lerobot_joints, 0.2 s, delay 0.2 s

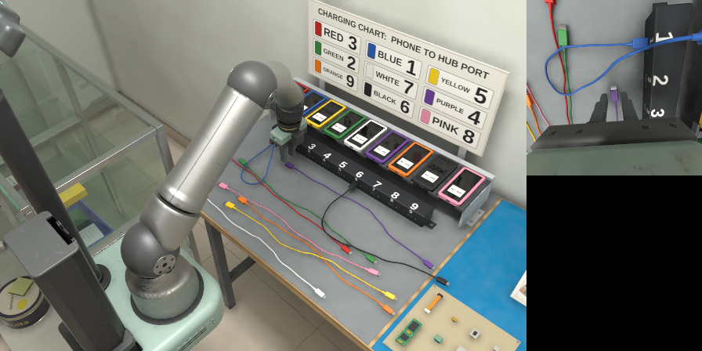R joints 4 47 26 93 -21 43 -62, 585 154 866, 0 9 -100, 100 3 0, 24. Torso joints 535. Base. Camera -172 -628 1879, 45 54 -71, 72 -69 -7
{"j1.pos": 4.3, "j2.pos": 47.5, "j3.pos": 26.0, "j4.pos": 93.5, "j5.pos": -20.8, "j6.pos": 43.0, "j7.pos": -62.4, "grip.pos": 22, "t1.pos": 534.8, "forward.pos": 0.0, "left.pos": 0.0, "turn_left.pos": 0.0}

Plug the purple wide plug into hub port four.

{"j1.pos": 4.3, "j2.pos": 50.2, "j3.pos": 25.1, "j4.pos": 93.4, "j5.pos": -22.1, "j6.pos": 40.7, "j7.pos": -63.5, "grip.pos": 21, "t1.pos": 534.9, "forward.pos": 0.0, "left.pos": 0.0, "turn_left.pos": 0.0}
